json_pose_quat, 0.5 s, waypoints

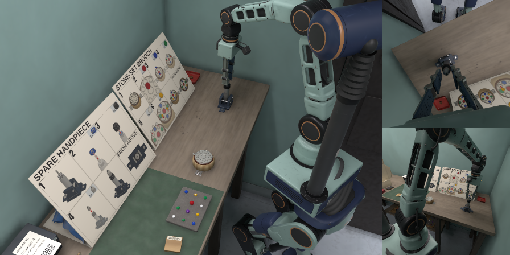R 485 -22 993, 0 0 -100, -34 94 0, 30. Camera -383 925 1914, 55 -47 -69, -66 -76 0
{"arm": {"position": [0.485, -0.022, 0.993], "rotation": [0.001, -0.172, 0.985, -0.001], "gripper": 0.030}}

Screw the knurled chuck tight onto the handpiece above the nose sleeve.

{"arm": {"rotation": [0.002, -0.666, 0.746, 0.000]}}
